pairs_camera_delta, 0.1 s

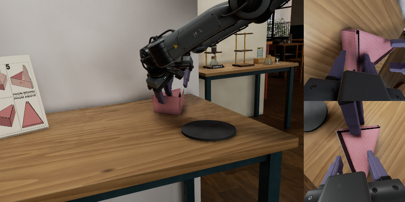R 107 -72 1086, -18 92 -35, -91 -2 42, 57. L 51 -18 1015, 24 67 70, 59 -67 45, 39. Base. Camera 306, -6 -97 -24

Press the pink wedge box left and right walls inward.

R: position x=+2 y=+1 z=+19 rotation rx=-4.7 ry=+5.2 rz=+5.2 grip=+31 | L: position x=+0 y=+0 z=+0 | base forward=+0 left=+0 turn_left=+0.0
